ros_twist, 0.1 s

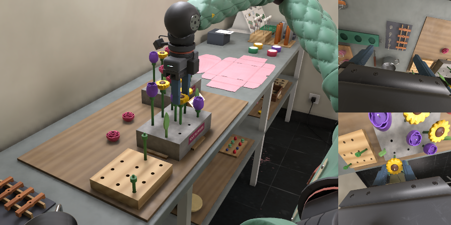R 534 -50 190, -1 -1 -100, 7 -100 0, 41. L 767 418 280, 0 0 -100, 0 -100 0, 110. Camera 102 621 565, 51 -72 -47, -82 -58 0

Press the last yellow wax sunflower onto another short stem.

right_twist: {linear: {x: 0.001, y: 0.001, z: -0.060}, angular: {x: 0.03, y: -0.02, z: 0.04}}
right_gripper: {position: 0.034}
left_twist: {linear: {x: -0.001, y: 0.002, z: 0.000}, angular: {x: 0.00, y: 0.00, z: 0.00}}
left_gripper: {position: 0.110}
